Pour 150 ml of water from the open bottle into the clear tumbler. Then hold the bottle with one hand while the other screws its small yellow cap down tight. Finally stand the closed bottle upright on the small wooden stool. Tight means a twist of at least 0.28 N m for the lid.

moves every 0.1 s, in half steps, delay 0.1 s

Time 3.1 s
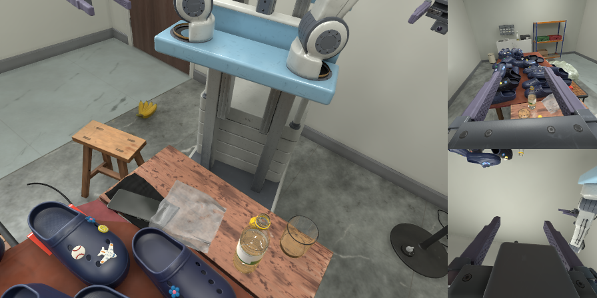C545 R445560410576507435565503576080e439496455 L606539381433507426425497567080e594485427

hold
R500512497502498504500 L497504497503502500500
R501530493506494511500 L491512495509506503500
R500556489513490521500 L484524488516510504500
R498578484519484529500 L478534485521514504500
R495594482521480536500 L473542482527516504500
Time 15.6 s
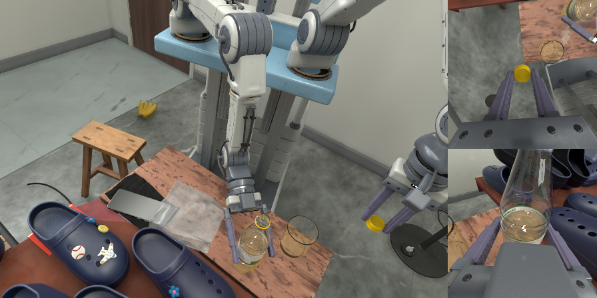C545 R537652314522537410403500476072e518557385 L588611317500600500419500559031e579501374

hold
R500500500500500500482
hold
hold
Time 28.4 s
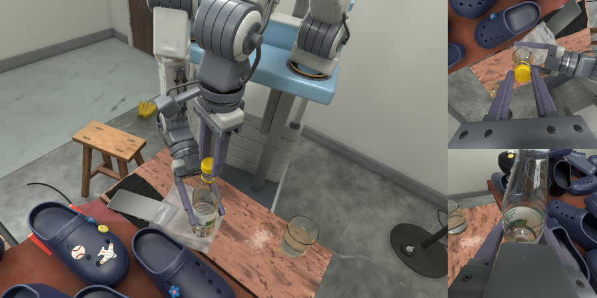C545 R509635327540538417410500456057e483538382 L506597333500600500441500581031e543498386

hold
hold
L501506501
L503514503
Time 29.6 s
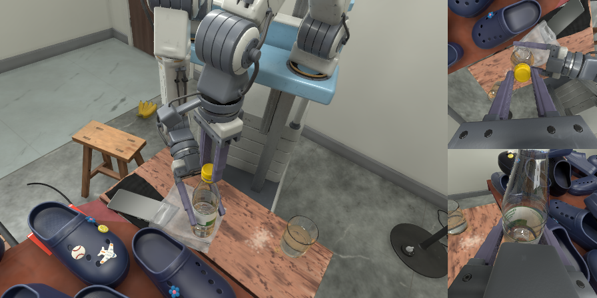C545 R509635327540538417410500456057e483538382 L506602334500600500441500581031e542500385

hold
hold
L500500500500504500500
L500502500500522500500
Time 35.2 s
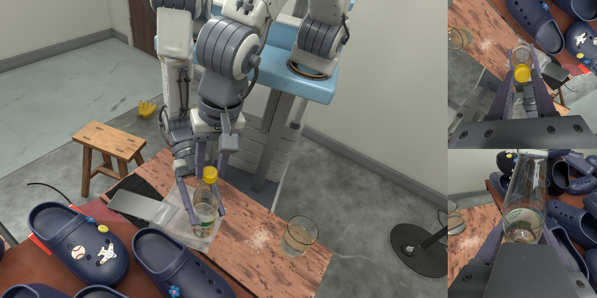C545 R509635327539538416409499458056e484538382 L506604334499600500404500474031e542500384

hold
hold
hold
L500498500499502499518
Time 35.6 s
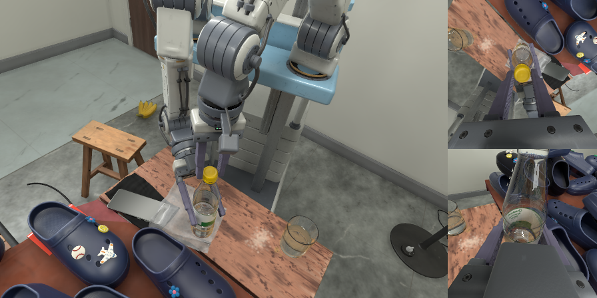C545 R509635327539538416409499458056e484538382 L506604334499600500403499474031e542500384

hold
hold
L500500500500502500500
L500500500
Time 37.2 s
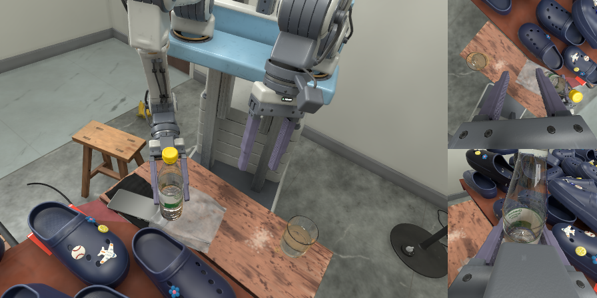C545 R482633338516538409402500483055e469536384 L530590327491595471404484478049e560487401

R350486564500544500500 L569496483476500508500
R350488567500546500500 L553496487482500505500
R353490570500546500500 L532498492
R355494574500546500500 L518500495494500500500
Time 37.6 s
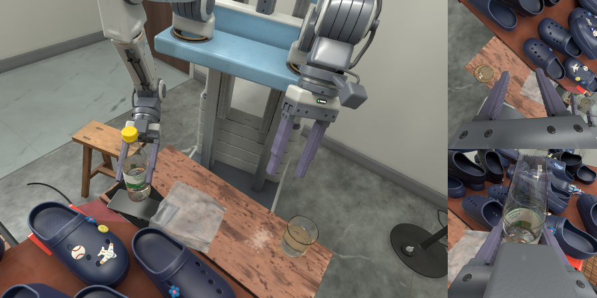C545 R458631348494538408400500507055e455536389 L540589325487591461404478480049e565485405

R356500581500546500500 L507500498
R359506587500546500500
R365510592500544500500
R369514597500544500500
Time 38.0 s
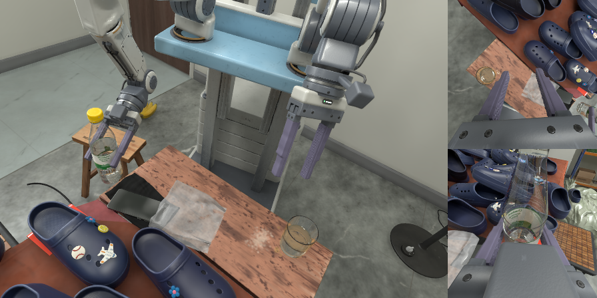C545 R436631361471538412405500531055e440538397 L541589325487591460404478480049e565485405

R374520604500544500500
R378524608500546500500
R381526610500546500500
R384528613500544500500
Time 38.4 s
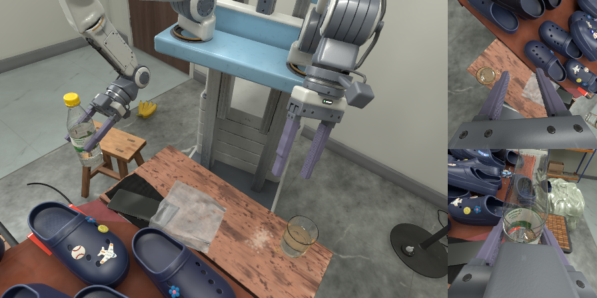C545 R417635377451538421415500553055e425544408 L541589325487591460404478480049e565485405

R390534616500544500500
R395538621500544500500
R407544627500544500500
R414550631500544500500
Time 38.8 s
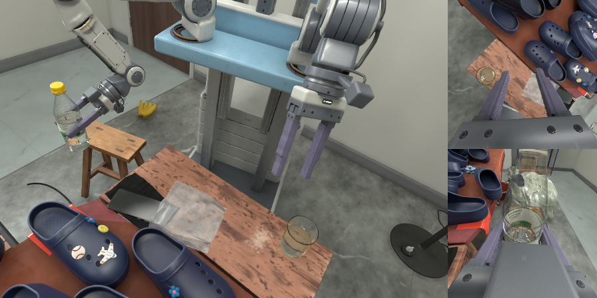C545 R400640396434538435430500571055e413550423 L541589325487591460404478480049e565485405

R427556635500544500500
R437560636500542500500
R448564638500542500500
R455568640500540500500
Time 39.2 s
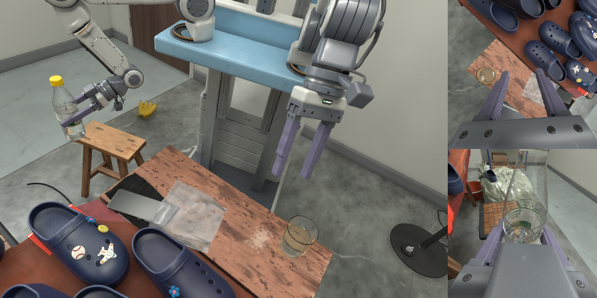C545 R389650417421537451448500585055e406561439 L541589325487591460404478480049e565485405

R462572641500540500500
R468576641500540500500
R476580638501540499500
R484584636501538499500
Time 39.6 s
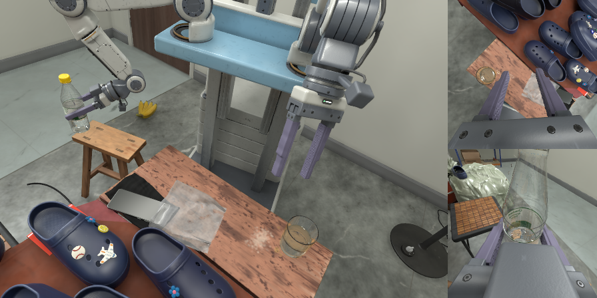C545 R383661439412537469467501594055e403573457 L541589325487591460404478480049e565485405

R491588635501538499500
R498590633500538500500
R506592630500536500500
R512594624500534500500
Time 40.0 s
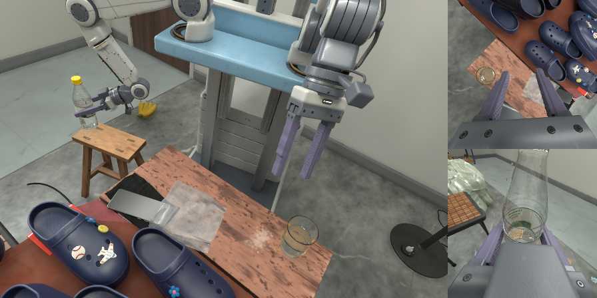C545 R382675459408537487487500599055e407587473 L541589325488591460404478480049e565485405

R514588613501530499500
R514578599501528499500
R512562578501522499500
R510546559500518500500
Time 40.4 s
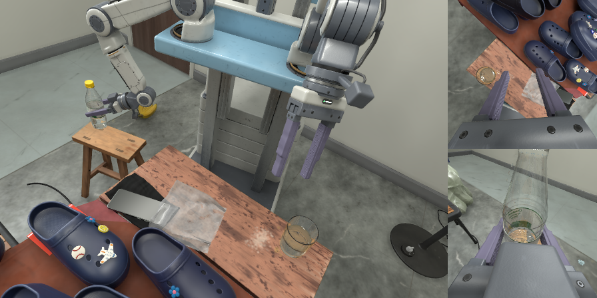C545 R384688476407537502502500600055e414598484 L541589325488591460404478480049e565485405

R507528537
hold
hold
hold
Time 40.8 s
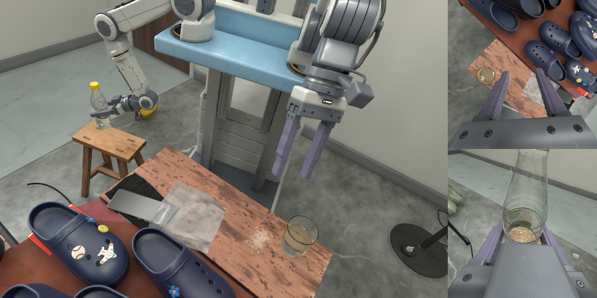C545 R385692480407537506507500600055e416601487 L541589325488591460404478480049e565485405

hold
R500504500 L500504500
R500516500e500516500 L500516500e500518500
R500536500e500534500 L500536500e500536500
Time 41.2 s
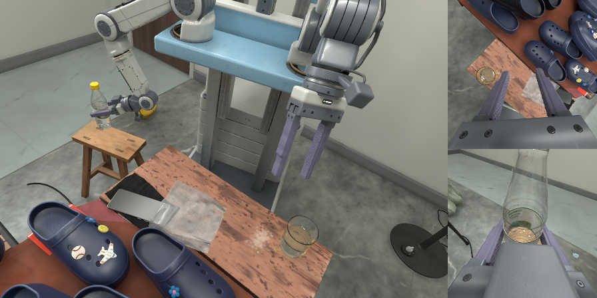C545 R385693480407537506507500600055e417602487 L541590325488591460404478480049e565485405

R500554500e500552500 L500556500e499552499
R500566500e503564500 L500568500e498560496
R500566500e503564500 L500568500e498560496
R501562499e500560500 L500562500e499560499
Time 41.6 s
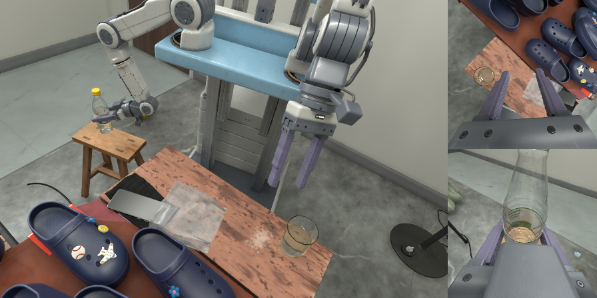C545 R385702480407537506506500600055e417611487 L541599325488591460404478480049e565494404

R500548500e496548502 L500548500e502556507
Le503540508
R500512500
hold
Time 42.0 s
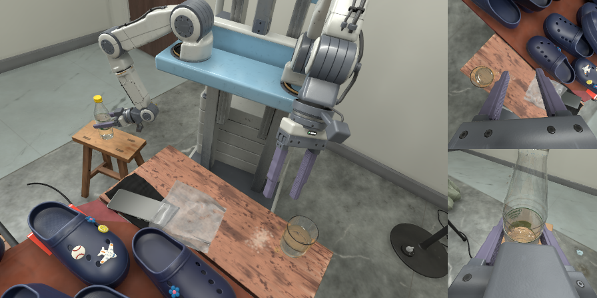C545 R385708480407537506507500600055e416617487 L541605325488591460404478480049e565501405

hold
hold
R500502500
R500506500
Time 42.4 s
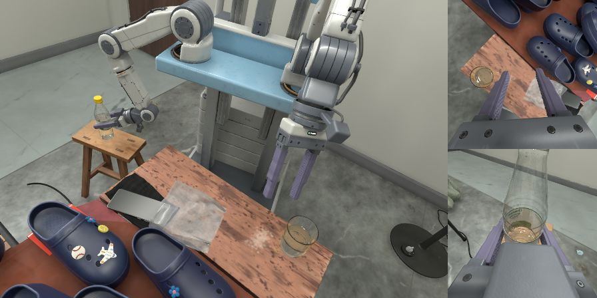C545 R385708480407537506507500600055e416617487 L541605325488591460404478480049e565501405

R500510500
R501512501
R501512501
R501512501
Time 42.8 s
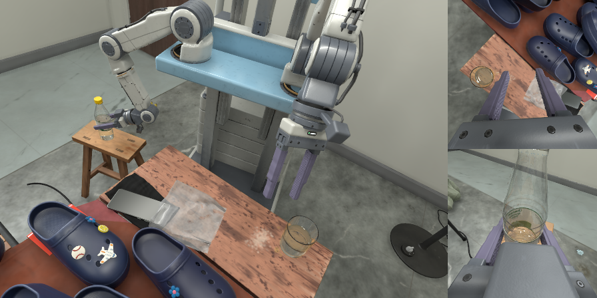C545 R385710480407537506507500600055e417619487 L541605325488591460404478480049e565501405

R500512500
R500500500
hold
hold
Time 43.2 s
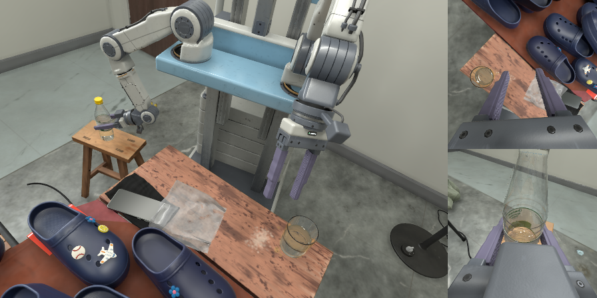C545 R385710480407537506507500600055e417619487 L541605325488591460404478480049e565501405

hold
hold
hold
R500500500499500499525
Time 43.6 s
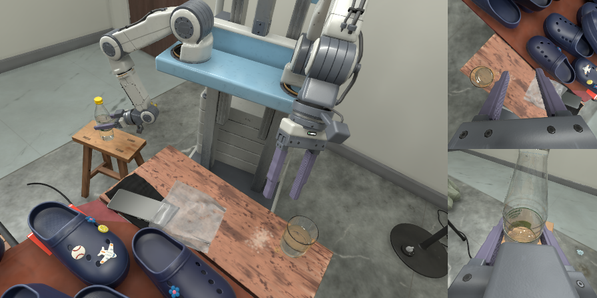C545 R385710480407537506507500600055e417619487 L541605325488591460404478480049e565501405

hold
hold
hold
hold
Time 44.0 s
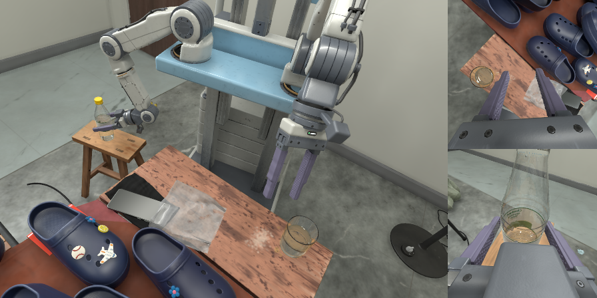C545 R385710480407537506507500600080e417618487 L541605325488591460404478480049e565501405

hold
R516490498501500496500
R531480496501500490500
R554466496500500483500
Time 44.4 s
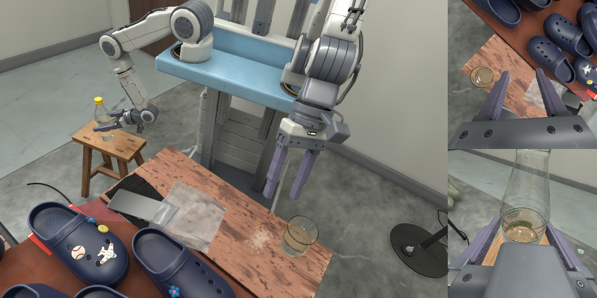C545 R386709480408539506507500600080e417617488 L541605325488591460404478480049e565501405

R569456494499500477500
R582444495498500473500
R585436495496500469500
R582434495498500468500
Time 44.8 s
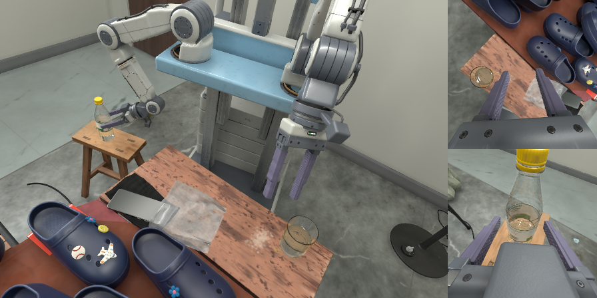C545 R398701479414551506507500600080e415608493 L541605325488591460404478480049e565501405

R576436495498500468500
R564446494498500470500
R548456496498500476500
R530470498
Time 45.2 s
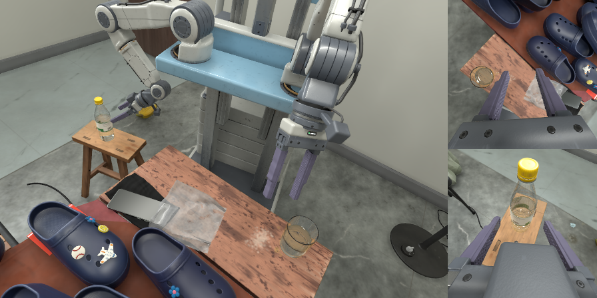C545 R409692479424565505507500600080e414596498 L541605325488591460404478480049e565501405

hold
hold
hold
hold
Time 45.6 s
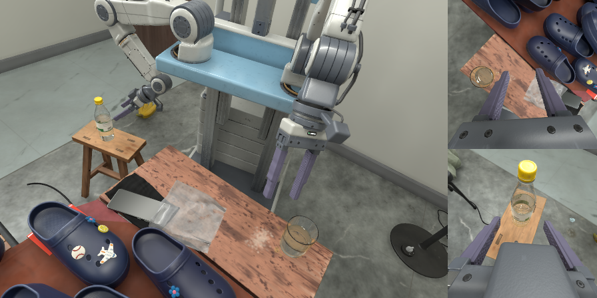C545 R411690479426567505507500600080e414594499 L541605325488591460404478480049e565501405

hold
hold
hold
hold
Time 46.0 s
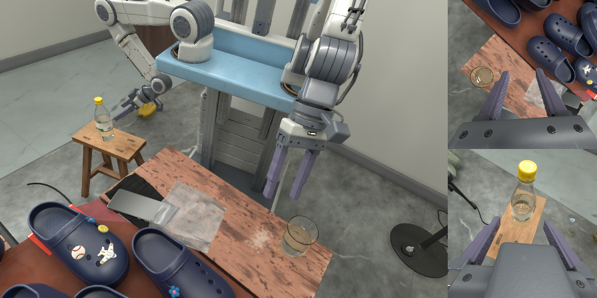C545 R411690479426567505507500600080e414594499 L541605325488591460404478480049e565501405

hold
hold
hold
hold
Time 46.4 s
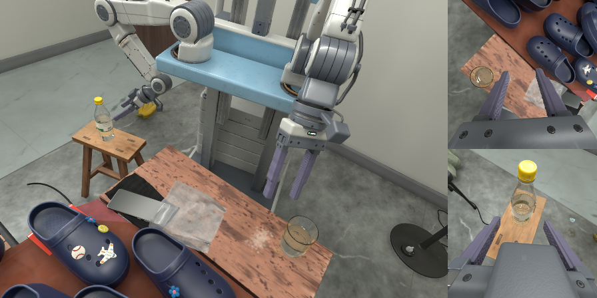C545 R411690479426567505507500600080e414594499 L541605325488591460404478480049e565501405

hold
hold
hold
hold
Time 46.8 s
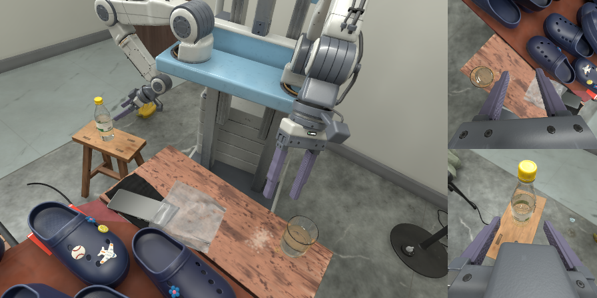C545 R411690479426567505507500600080e414594499 L541605325488591460404478480049e565501405

hold
